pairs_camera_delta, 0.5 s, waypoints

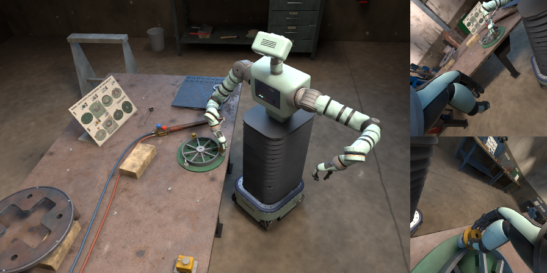R 102 66 1851, 7 74 67, 42 59 -69, 18, tips 13 23 104, 21 52 105, 5 56 105. L 526 187 1415, 7 74 67, 98 8 -19, 19, tips 13 -24 104, 18 -56 106, 3 -55 105. Base. Camera 1361, -7 -74 -67

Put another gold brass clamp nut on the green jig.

R: position x=+0 y=+4 z=+4 rotation rx=+0.0 ry=+0.0 rz=+0.1 grip=+6 thumb thumb_x=+0 thumb_y=-4 thumb_z=+0 index index_x=+0 index_y=+3 index_z=+0 middle middle_x=+0 middle_y=+3 middle_z=+0 | L: position x=+0 y=+0 z=+0 grip=+1 thumb thumb_x=+0 thumb_y=+1 thumb_z=+0 index index_x=+0 index_y=+0 index_z=+0 middle middle_x=+0 middle_y=+0 middle_z=+0 | base forward=+0 left=+0 turn_left=+0.0
